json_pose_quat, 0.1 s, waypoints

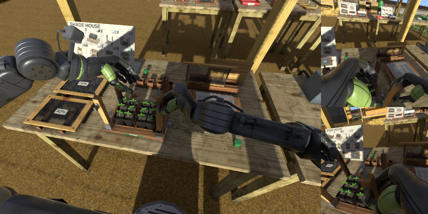R 424 80 211, 2 71 -70, 100 -1 1, 17, tips 15 31 124, 21 63 126, 4 63 125, -13 57 122, -28 58 109. L 420 167 310, 2 -69 -72, -100 -2 -1, 42, tips 15 -18 124, 21 -75 126, 3 -76 125, -13 -76 122, -28 -78 110. Base. Head 11 50. Camera 99 16 606, 63 12 -76, 19 -98 0
{"right": {"position": [0.424, 0.080, 0.211], "rotation": [0.269, -0.655, -0.649, -0.278], "gripper": 0.017, "thumb": [0.015, 0.031, 0.124], "index": [0.021, 0.063, 0.126], "middle": [0.004, 0.063, 0.125], "ring": [-0.013, 0.057, 0.122], "little": [-0.028, 0.058, 0.109]}, "left": {"position": [0.420, 0.167, 0.310], "rotation": [0.258, 0.660, -0.652, 0.269], "gripper": 0.042, "thumb": [0.015, -0.018, 0.124], "index": [0.021, -0.075, 0.126], "middle": [0.003, -0.076, 0.125], "ring": [-0.013, -0.076, 0.122], "little": [-0.028, -0.078, 0.110]}, "base": [0.000, 0.000, 0.000], "head": [0.192, 0.868]}

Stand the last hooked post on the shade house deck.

{"right": {"position": [0.425, 0.080, 0.205], "rotation": [0.269, -0.655, -0.650, -0.277], "gripper": 0.004, "thumb": [0.016, 0.044, 0.120], "index": [0.021, 0.054, 0.123], "middle": [0.004, 0.059, 0.123]}, "left": {"gripper": 0.043}, "base": [0.000, 0.001, 0.000], "head": [0.186, 0.868]}
